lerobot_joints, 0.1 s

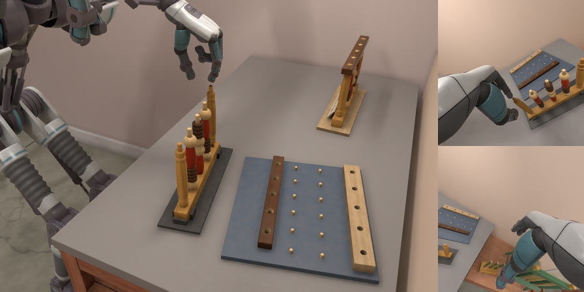R joints 130 64 -49 105 -98 107 -145, 643 -392 512, 0 0 -100, 100 0 0, 119, tips 21 -14 152, 30 130 154, 6 130 155. L joints 141 40 -93 135 71 -98 104, 577 61 248, 2 2 -100, -98 -22 -2, 17, tips 21 -32 153, 23 -84 155, 9 -54 90. Torso joints 376. Base. Camera 1012 -674 627, -38 73 -57, 89 46 0
{"right_j1.pos": 130.0, "right_j2.pos": 64.0, "right_j3.pos": -49.4, "right_j4.pos": 105.2, "right_j5.pos": -98.3, "right_j6.pos": 107.2, "right_j7.pos": -144.6, "right_grip.pos": 100, "right_thumb_x.pos": 21.3, "right_thumb_y.pos": -13.6, "right_thumb_z.pos": 151.9, "right_index_x.pos": 30.0, "right_index_y.pos": 129.6, "right_index_z.pos": 153.6, "right_middle_x.pos": 5.7, "right_middle_y.pos": 130.3, "right_middle_z.pos": 154.5, "left_j1.pos": 141.0, "left_j2.pos": 40.4, "left_j3.pos": -93.3, "left_j4.pos": 134.9, "left_j5.pos": 70.6, "left_j6.pos": -97.6, "left_j7.pos": 104.4, "left_grip.pos": 14, "left_thumb_x.pos": 21.0, "left_thumb_y.pos": -31.6, "left_thumb_z.pos": 152.8, "left_index_x.pos": 23.1, "left_index_y.pos": -83.9, "left_index_z.pos": 154.7, "left_middle_x.pos": 8.8, "left_middle_y.pos": -53.7, "left_middle_z.pos": 90.3, "t1.pos": 376.0, "forward.pos": 0.0, "left.pos": 0.0, "turn_left.pos": 0.0}

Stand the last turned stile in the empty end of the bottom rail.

{"right_j1.pos": 129.9, "right_j2.pos": 64.0, "right_j3.pos": -49.4, "right_j4.pos": 105.2, "right_j5.pos": -98.4, "right_j6.pos": 107.2, "right_j7.pos": -144.6, "right_grip.pos": 100, "right_thumb_x.pos": 21.2, "right_thumb_y.pos": -13.5, "right_thumb_z.pos": 151.9, "right_index_x.pos": 30.0, "right_index_y.pos": 129.5, "right_index_z.pos": 153.6, "right_middle_x.pos": 5.7, "right_middle_y.pos": 130.2, "right_middle_z.pos": 154.5, "left_j1.pos": 140.3, "left_j2.pos": 40.2, "left_j3.pos": -93.6, "left_j4.pos": 135.6, "left_j5.pos": 70.1, "left_j6.pos": -97.8, "left_j7.pos": 105.4, "left_grip.pos": 15, "left_thumb_x.pos": 21.8, "left_thumb_y.pos": -31.2, "left_thumb_z.pos": 153.6, "left_index_x.pos": 23.0, "left_index_y.pos": -83.8, "left_index_z.pos": 154.7, "left_middle_x.pos": 8.1, "left_middle_y.pos": -53.9, "left_middle_z.pos": 92.2, "t1.pos": 375.9, "forward.pos": 0.0, "left.pos": 0.0, "turn_left.pos": 0.0}
